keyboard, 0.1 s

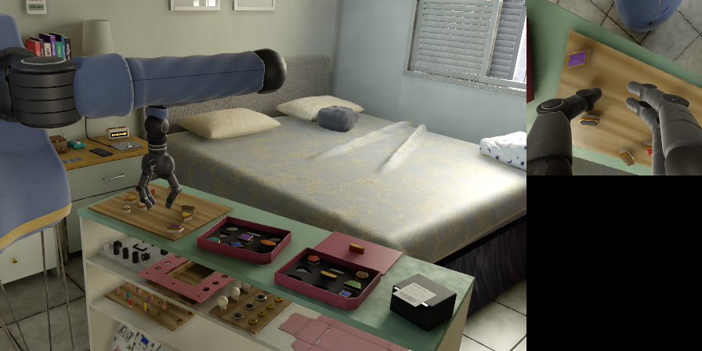R -316 714 1633, 2 100 -2, -97 2 24, 41, tips 0 -33 177, 15 31 179, -15 31 179. Base. Camera 798, 2 35 94, 100 -5 0

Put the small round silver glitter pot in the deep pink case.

> a23 f1 w12 e1
